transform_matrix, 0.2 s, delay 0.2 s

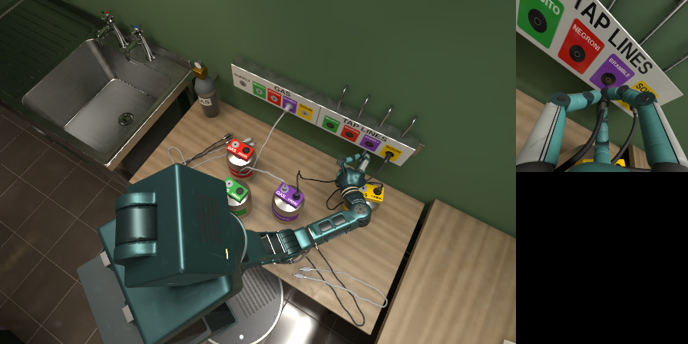R 670 90 289, 87 46 -19, 49 -85 17, 11, tips 0 -10 148, 14 8 150, -13 7 150. Base. Camera 105 -143 1293, 20 35 -91, 84 -54 -2
matrix: 0.088 0.494 0.865 0.670 0.241 -0.853 0.463 0.090 0.967 0.168 -0.194 0.289; gripper: 0.011; thumb: 0.000 -0.010 0.148; index: 0.014 0.008 0.150; middle: -0.013 0.007 0.150
base: 0.000 0.000 0.000

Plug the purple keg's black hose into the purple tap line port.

matrix: 0.093 0.492 0.865 0.673 0.243 -0.854 0.460 0.090 0.966 0.168 -0.199 0.289; gripper: 0.022; thumb: -0.001 0.011 0.135; index: -0.019 -0.006 0.126; middle: 0.025 -0.015 0.113
